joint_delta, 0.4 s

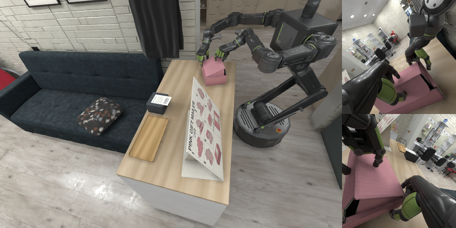R joints 85 36 -85 77 102 -47 -7, 604 -91 55, -4 23 -97, 71 69 14, 40, tips 15 9 125, 14 85 125, 6 43 75, -10 40 66, -21 39 59. L joints 91 16 -86 110 36 -97 90, 515 -17 118, 32 1 -95, -95 -2 -32, 25, tips 16 -20 124, 15 -75 125, 6 -44 74, -10 -41 65, -21 -39 59. Torso joints 366. Base. Camera 852 985 761, 5 -65 -75, -99 7 -13

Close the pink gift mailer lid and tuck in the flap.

R500501501504504497497497t500500500i502495500m500500500r500500500l500500500 L503499503494495500501486t502494499i500500500m500500500r500500500l500500500 B500500500
